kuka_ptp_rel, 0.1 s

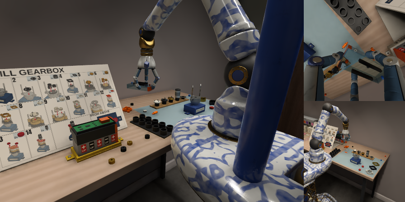R joints -9 24 -3 101 1 53 -24, 516 54 156, 2 0 -100, 86 51 1, 61, tips 0 -37 145, 33 20 146, -34 20 146. Torso joints 594. Base. Camera -181 448 332, 81 -50 -30, -52 -85 2

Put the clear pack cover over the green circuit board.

PTP_REL {A1 -1.11, A2 -3.43, A3 1.60, A4 3.67, A5 -0.96, A6 -0.16, A7 -2.70}
GRIP(45.8)
